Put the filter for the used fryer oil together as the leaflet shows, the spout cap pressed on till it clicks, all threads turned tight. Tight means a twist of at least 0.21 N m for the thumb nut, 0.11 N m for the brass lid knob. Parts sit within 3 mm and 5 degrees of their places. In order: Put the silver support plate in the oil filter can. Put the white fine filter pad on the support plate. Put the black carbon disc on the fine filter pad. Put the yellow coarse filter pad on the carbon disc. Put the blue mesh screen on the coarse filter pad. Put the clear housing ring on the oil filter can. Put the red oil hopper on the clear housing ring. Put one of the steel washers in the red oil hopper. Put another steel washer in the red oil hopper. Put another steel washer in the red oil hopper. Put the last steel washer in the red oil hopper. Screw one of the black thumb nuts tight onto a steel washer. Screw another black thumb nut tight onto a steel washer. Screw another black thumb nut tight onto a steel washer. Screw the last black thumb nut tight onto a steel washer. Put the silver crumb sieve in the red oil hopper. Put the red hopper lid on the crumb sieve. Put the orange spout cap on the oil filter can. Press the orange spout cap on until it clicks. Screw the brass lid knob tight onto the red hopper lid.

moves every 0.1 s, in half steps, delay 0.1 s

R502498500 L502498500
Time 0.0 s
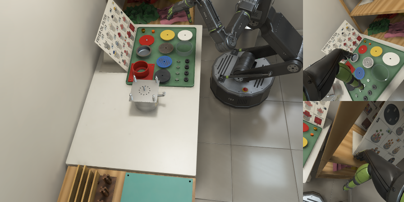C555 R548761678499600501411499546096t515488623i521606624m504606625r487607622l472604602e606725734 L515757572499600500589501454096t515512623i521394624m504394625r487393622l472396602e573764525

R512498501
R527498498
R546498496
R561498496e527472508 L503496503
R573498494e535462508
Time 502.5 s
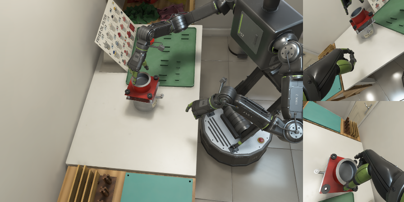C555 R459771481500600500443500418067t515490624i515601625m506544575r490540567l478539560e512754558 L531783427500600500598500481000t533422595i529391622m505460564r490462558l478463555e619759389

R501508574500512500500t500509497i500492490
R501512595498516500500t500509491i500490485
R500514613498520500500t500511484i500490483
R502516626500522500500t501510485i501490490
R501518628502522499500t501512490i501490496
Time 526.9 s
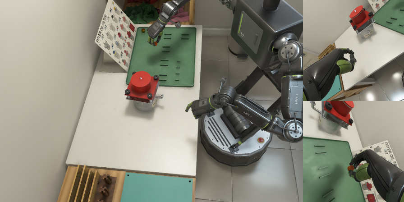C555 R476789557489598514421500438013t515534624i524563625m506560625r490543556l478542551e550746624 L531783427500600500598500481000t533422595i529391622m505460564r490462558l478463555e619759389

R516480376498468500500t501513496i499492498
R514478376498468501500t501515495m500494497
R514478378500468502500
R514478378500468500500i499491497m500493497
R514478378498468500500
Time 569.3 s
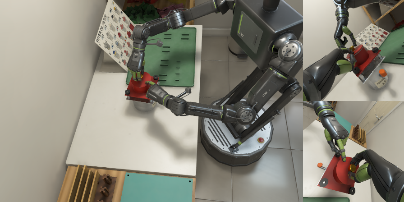C555 R459771481500600501474501403025t515529625i524569626m506568626r490540565l479539559e509748558 L473785461458581540559558444000t533422595i529390621m505460564r490462558l478463555e580770419

R506498499500576500500t501511496i499494498m500496497r500500497l501500497e519542508
R506498501500604500500t501517495i500490498m500491497 Li499505502
R502496499500610502500t503523492i499487497m500487496r500500497l501501497
R501496496500610502500r500500497
R501498496500610500500t502515496i499493498m499492498r500500499l500500499e502500445
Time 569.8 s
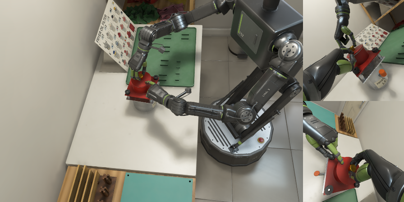C555 R460771481500600500426500433020t515531623i524566625m506567625r490540563l479540557e512755558 L473785461458581540559558444000t533422595i529390621m505460564r490462558l478463555e580770419

R501498496500612500500t501504499i500499499m500499499r500500501l500499501
R501498496502598500500t500499500i500503500m500503500
R502498499502554500500t500498500i500504500m500504500 Li500506502
R502498500502518500500m500502500 Li500507502
R501498502
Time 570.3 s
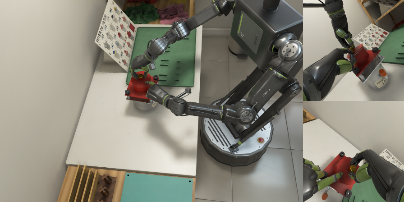C555 R460771480499600499401500512024t514529624i524567625m506569625r490540563l479539557e514754543 L473785461458581540558558444000t533422595i529389621m505460564r490462558l478463555e580770419

Rm500499500 Li499507502
R502498500500486500500
R502498500500444500500e491502547
R501500504500408498500t501498500r500500501l500500501
R503500507500392498500
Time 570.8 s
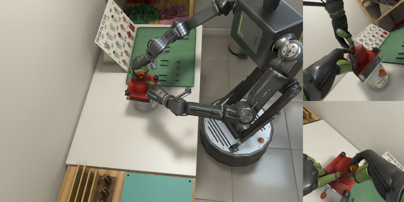C555 R460771480499600500400499495026t514528624i524569625m506569625r490540563l479539557e513754547 L473785461458581540558558444000t533422595i529390621m505460564r490462558l478463555e580770419

R503496505498390500500
R501496502498390500500t500499500r500500501l500500501
R500496500498392500500t500503500i500496500m500496500r500500502l500500502 Li500507502
R500496500498394500500m500501500
R500496500496410499500i500496500
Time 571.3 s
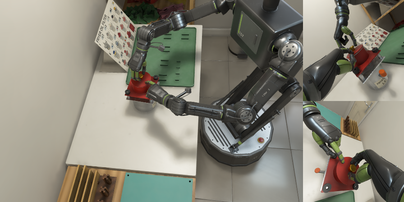C555 R460771481500600501451501413027t515527624i524568625m506568625r490540564l478539558e511751559 L473785461458581540559558444000t533422595i529390621m505460564r490462558l478463555e580770419

R502496500498484501500t500502500i499499500m500498500
R504498501500560502500t501513496i499495498m500492498r500501498l501500498
R506498501500596500500t502523492i498490497m499487496r500500497 Li499507503
R504498499500604500500t503522492i499489497l501500497
R503498497500606500500t503520493m499488496r500500497
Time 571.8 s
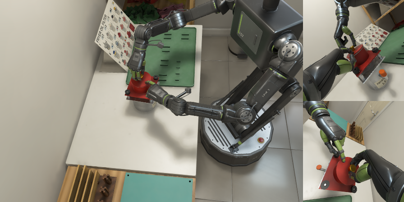C555 R460771481500600500447500415020t514531623i524565625m506566625r490540564l479539558e511752560 L473785462458581540558558444000t533422595i529390621m505460564r490462558l478463555e580771419

R501498494500608500500t503517495i499491498m500490497l500500498
R501498496500612500500t501507498i499497499m500496499r500500499l500501500
R501498496502604500500t500500499i500502500m500501500r500500502l500500501
R503498497502536500500t500498500i500504500m500504500r500500502
R502498499502450500500
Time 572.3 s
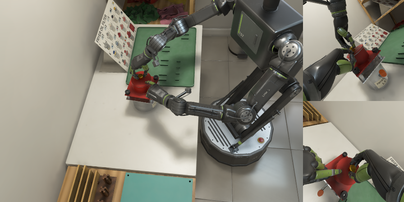C555 R460771480500600499400500499021t514529623i524565625m506566625r491540562l479540556e512754547 L473785461458581540558558444000t533422595i529390622m505460564r490462558l478463555e580770419

R503500505500402498500
R502498509498390500500
R501498506498390500500t500499500r500500501l500500501
R500496502498392500500t501500501i500499500m501498500r499500503l500500503 Li500507502
R500496500498394500500t501502501i500501500m501496500
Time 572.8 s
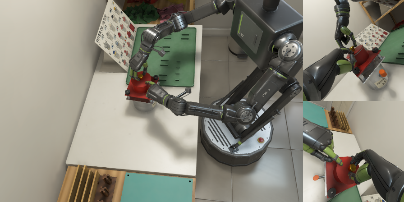C555 R460771481500600501429500430026t514528624i524569625m506569625r491540563l479539557e511753559 L473785461458581540558558444000t533422595i528391622m505460564r490462558l478463555e580770419

R500496500498396500500m500495500 Li500506501
R502496499498450500500t500502500i499499500m500499500
R504498499498532500500t501510497i499494499m500496498r500501498l500500498e510522502
R506498501500590500500t502519494i499490498m500493497r500500497 Li499507502
R504498499500608500500t503519493i499491497m499492496l501500497 Li499506502
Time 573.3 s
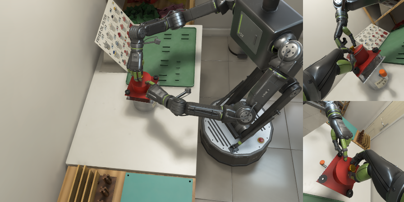C555 R459771481500600500472500404023t514529624i523568625m506567625r490540566l479539560e510750558 L473785461458581540558558444000t533422595i529391621m505460564r490462558l478463555e580770419

R503498497500610502500t503518494i499490498m499490497r500500497l501501497
R503498495501610502500r500500497
R501498494502614500500t501509498i499495499m500495499r500500499l500500499 Li500506503
R501498496500612500500t500501500i500501500m500501500r500500502l500499502
R500496498500564502500t500498500i500503500m500503500r500500502e501490453 Li500507503
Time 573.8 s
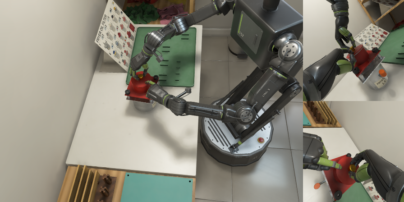C555 R460771481500600500407500463020t514531624i524566625m506566625r490540561l479540556e513755551 L473785462458581540559558444000t533422595i528391621m505460564r490462558l478463555e580770419

R502498500501474502500t501498500i500504500m500504500 Li500507502
R501498504502412500500
R501498506500392500500i500499500m500501500
R501496504498390500500t500498500m500499500r500500501
R501496502498394500500t500497500i500499500l500500501 Li500506502
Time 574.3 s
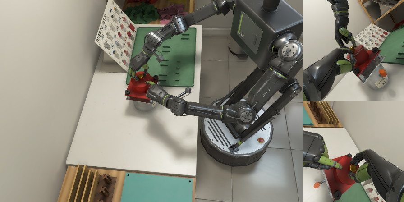C555 R460771481500600501413501451027t514528624i524570625m506570625r490540563l479539558e512754556 L473785461458581540558558444000t533422595i529391622m505460564r490462558l478463555e580770419

R500496502498394500500t501502500i500496500m500495500r500500503l500500502
R498496501498394500500i500501500r500500502
R500496500496426501500t501500500i500501500m501500500 Li500505502
R504496499498508501500t501506498i499497499m500498498r500500499l501500499
R504498501500576500500t501515495i499492498m500494497r500500497l501500497
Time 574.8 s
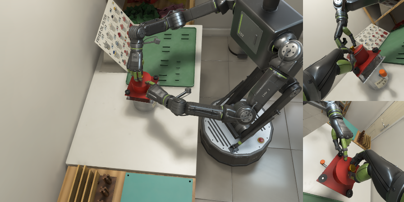C555 R459771481500600500485500401024t515528624i524569625m506567625r490540566l478539560e509748557 L473785461458581540558558444000t533422595i529391621m505460564r490462558l478463555e580770419

R506498501500600500500t501517495i499491498
R504498499500606500500t502520493i499490497m500490496r500500497l501500497
R503498497500608500500t503522492i498489497m500489496r500500497l501500497
R501498494502610500500t502516495i499492498m500492497r500500498l500500499
R501498496502612500500t501505499i500498500m500498500r500500501l500500501
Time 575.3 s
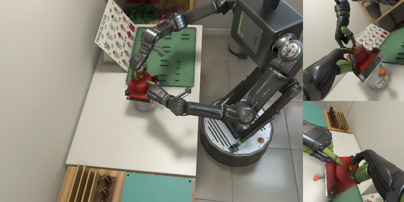C555 R460771481500600500415500447020t514532623i524566625m506566624r490540562l479539556e512754557 L473785461458581540559558444000t533422595i529390622m505460564r490462558l478463555e580770419

R501498496502602500500t500499500i500502500m500502500
R500498498502562500500t500498500i500503500m500503500
hold
Ri500501500
R501498502500500500500t501501500i500499500m500499500
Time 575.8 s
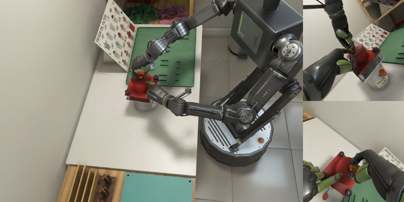C555 R460771480500600500401500513025t513529623i524568625m506569624r490540563l479539557e513753543 L473785461458581540558558444000t533422595i529390621m505460564r490462558l478463555e580770419

R502498500500490500500
R502498500500450500500
R503498503500410500500t501501499e493504572 Li499507501
R503498507500392500500t501501499
R501498506498390500500
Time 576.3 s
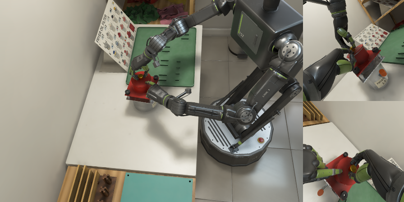C555 R460771480500600501402500478024t515529623i524568625m506568624r490540563l479539557e512754551 L473785461458581540558558444000t533422595i529390621m505460564r490462558l478463555e580770419

R501498502498390500500
R502496500498394500500t500496502i500502501m500497501r500500503l500500503 Li500505502
R500496500498394500500m500501501
R500496502498404500500t501507499i499496499m500496499r500501501l500500501
R502496499498474500500t502521493i499489497m500492496r500501498l500500498e498496483 Li500506503
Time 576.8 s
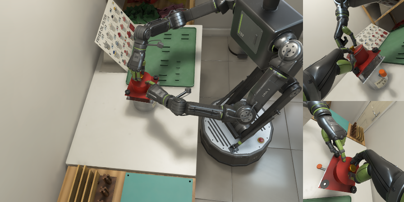C555 R459771481500600501467501405027t515526624i524570626m506568625r490540565l479539559e510749559 L473785461458581540559558444000t533422595i529390621m505460564r490462558l478463555e580770419

R504498499500556502500t503528490i498485496m499486495r500500497l501500497e513534507
R506498501500598502500t503522492i499489497m499490496r500500497 Li499508503
R504498499500610500500t504523492i498488497m499489496r500500497l501501498 Li499507502
R503498497500614500500t504522492i498489497r500500497l501501498
R501498496500612502500t503518494i499491497m500491497l500500498
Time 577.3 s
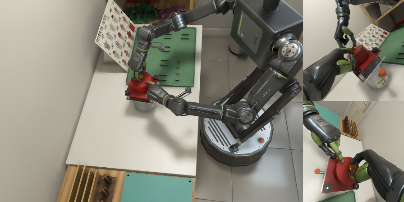C555 R460771481501600500432501426019t514531623i524566625m506566624r490540562l479539556e512754559 L473785461458581540558558444000t533422595i528391622m505460564r490462558l478463555e580771419

R501498496501612502500t501508498i500496499m500496499r499500500l500499500e503498433
R501498496502606500500t499500500i500501500m500501500r500500502l500499502
R500498498501538502500t500498500i500503500m500503500l500500502 Li500506502
R502498500501450502500i500503500
R503498505500404500500
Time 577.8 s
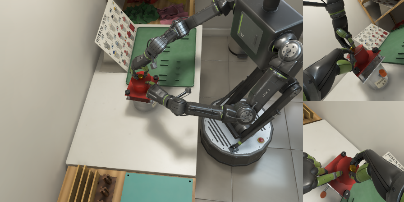C555 R460771480500600500400500499023t513529624i524567625m506568625r490540562l479539556e513754546 L473785461458581540558558444000t533422595i529390621m505460564r490462558l478463555e580770419

R503498507498392500500i500499500
R501496504498390500500i500499500
R500496502498394500500t501500501i500502501m501499501r500500504l500500503
R500496502498394501500t501501500i500499500m501500500 Li501506502
R500496500498396501500t502511498i499494499m500495499r499500501l500500501
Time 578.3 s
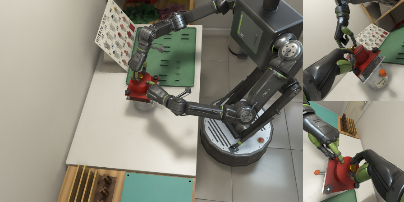C555 R460771481501600501444501417025t514529624i524569625m506569625r491540563l479539557e511752559 L473785461458581540558558444000t533422595i528391621m505460564r490462558l478463555e580770419

R500496498498450501500t502522493i498488497m499490496r500500497l500500497
R504496499500534500500t502525490i498487496m499488495l501500497
R506498501500588500500t502524491i499489497m500490496r500500497
R504498499500604502500i499488497m500489497r500500497l501501498e514530503
R502498499500608500500t503521492i499489497l500501498
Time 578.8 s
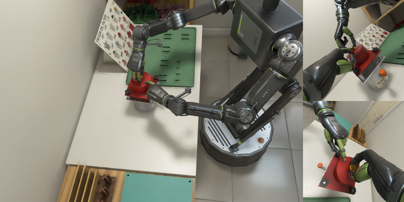C555 R460771481500600500454501411019t515532623i523567625m506567624r490540562l479539556e511751560 L473785461458581540558558444000t533422595i529391621m505460564r490462558l478463555e580770419

R503498497500610500500t503520493i498490497m500490497r500500497l500500498 Li500505503
R501498496500610500500t501511497i499494499m500495498r500500499
R501498496502610500500t500501500i500499500m500500499r500500501l500500501 Li499506502
R500498498502568500500t500498500i500502500m500502500 Li499508503
R502498500502482500500t500498500i500504500m500503500 Li499508502
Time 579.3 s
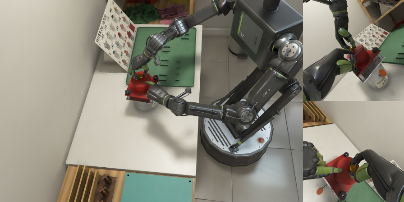C555 R460771480500600500400500493021t514531624i524566625m506567625r491540560l479540554e513755547 L473785461458581540559558444000t533422595i529390622m505460564r490462558l478463555e580770419

R501498504500416500500 Li499506502
R503498507500392500500i500501500 Li499507502
R501498506500390500500i500499500m500499500 Li499506501
R501498502499390498500t500497500r500500501l500500501 Li500504501
R500496502499394498500t501501500i500496500m500496500r500500505l500499505 Li500504501
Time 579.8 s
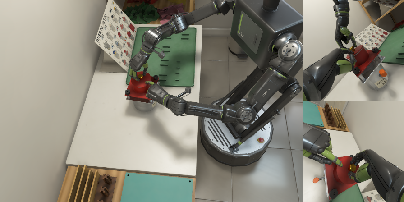C555 R460771481500600501423500436026t514529624i524570625m506570625r490540561l479540555e512754557 L473785462458581540558558444000t533422595i528391622m505460564r490462558l478463555e580770419

R500496500498394500500t501501500i500499500m501500500
R500496500496420501500t501511498i499496499m500497499r500501502l501500502 Li500505502
R502496500498500501500t502520494i499491497m500492497r500501498l501500497
R504498501500572500500t502525491i498489497m499489496r500500497l501500497
R506498499500600500500t503522491r499500497 Li500506502
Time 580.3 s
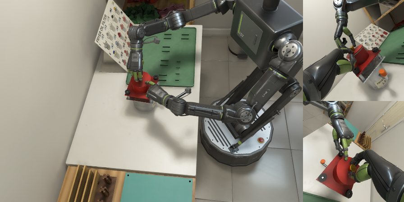C555 R459771481500600501478500403021t515532624i524567625m506568625r491541564l479540558e510749557 L473785461458581540558558444000t533422595i529389621m505460564r490462558l478463555e580770419

R505498497500606500500t503521492i498489497m500488496r499500497l500500498
R503498497500608500500t503520493l500500498
R501498496500610500500t502515495i499491498m500491497r500500498 Li500506502
R500498498500610500500t501505498i500497499m499497499r500500501l501500501
R500498498502604500500t500499500i500502500m499501500l500500502
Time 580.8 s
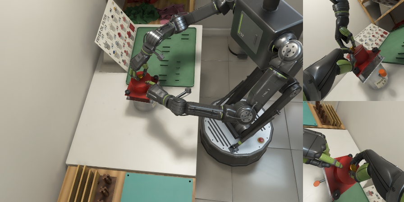C555 R460771480500600500407500464020t514532623i523566625m506568625r490540560l479539555e512754554 L473785461458581540559558444000t533422595i529390621m505460564r490462558l478463555e580770419

R500498498502566500500t500498500i500504500m500503500
Rm500503500 Li500507502
Ri500501500
Ri500499500m500499500
R501498502500492500500m500497500l501500500
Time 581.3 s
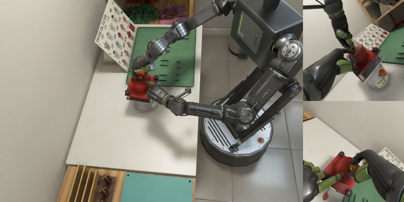C555 R460771480500600500401500513026t514530624i524570625m506571625r490540562l478539557e513753543 L473785461458581540559558444000t533422595i529390621m505460564r490462558l478463555e580770419

R501498502500454500500
R503498503500412500500t500501499m500499500e492502572
R503498505500394500500 Li499507502
R501498504498390500500
R501498502498390500500
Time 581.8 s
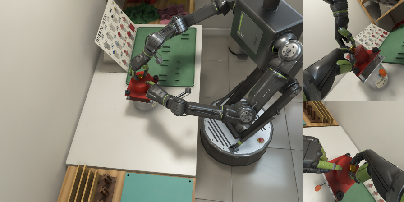C555 R460771480500600501405500470024t515530623i524569625m506569625r490540562l479539556e512754555 L473785461458581540559558444000t533422595i529390621m505460564r490462558l478463555e580770419

R501498502498394500500t500496501i500497500m501496500r500500504l500500503
R500496500498394500500t501500501i500499500m501499500
R500496500498400500500t502511498i499494499m500494498r500500501l500500501 Li499507503
R502496499498466500500t503523492i498489497m499490496r500500497l500500497
R504498499498548501500t502525490i498487496m499489495l501500497e513532505 Li499506503
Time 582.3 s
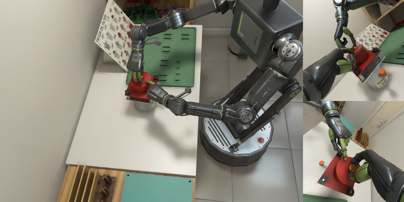C555 R459771481500600501483501402023t516530624i524568625m506567625r490540565l479539559e509747557 L473785461458581540558558444000t533422595i529391621m505460564r490462558l478463555e580770419

R506498501500594502500t503524491i499487496m500488496r500500497 Li499506502
R504496499500610502500t503522492m500489496r500500497l501501498
R503498497500612500500t503521493i499488497l501501498 Li500505502
R503498495500612500500t503518494i498490498m500491497l500500498
R501498496501612502500t502509498i499496499m500496499l500499500 Li500506502
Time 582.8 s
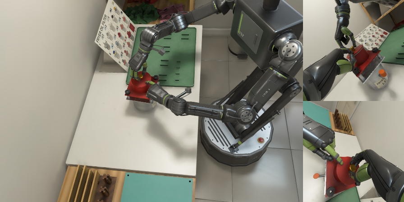C555 R460771481501600500420501440019t514532623i524566625m506566624r490540560l479540555e512755557 L473785461458581540558558444000t533422595i528390622m505460564r490462558l478463555e580770419

R499498496501610502500t503500500i500502500m500501500r500500501l500499501e502490420 Li500505501
R500498498501582502500t504498500i500505500m500502500 Li500504501
R502496500501536502500t505498500m500502500 Li500506502
Ri500503500 Li500507502
Ri500499500
